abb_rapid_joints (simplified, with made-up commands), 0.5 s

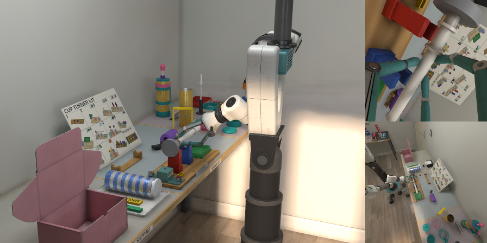R joints 3 91 -70 127 -43 -49 128, 425 -391 141, 82 -6 -57, 57 -6 82, 31, tips 0 -19 202, 21 10 200, -21 10 199. Torso joints 480. Base. Camera -260 1599 869, 31 -90 -30, -95 -32 0
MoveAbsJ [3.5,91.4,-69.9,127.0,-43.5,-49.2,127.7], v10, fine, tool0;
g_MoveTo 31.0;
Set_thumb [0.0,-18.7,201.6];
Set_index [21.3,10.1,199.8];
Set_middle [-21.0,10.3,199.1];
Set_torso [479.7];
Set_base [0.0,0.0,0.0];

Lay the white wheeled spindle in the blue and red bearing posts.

MoveAbsJ [3.4,90.2,-69.9,125.5,-44.0,-48.6,127.7], v20, fine, tool0;
g_MoveTo 16.3;
Set_thumb [0.0,-10.7,199.5];
Set_index [20.3,6.2,199.3];
Set_middle [-19.8,5.8,198.5];
Set_base [0.1,-0.1,0.0];
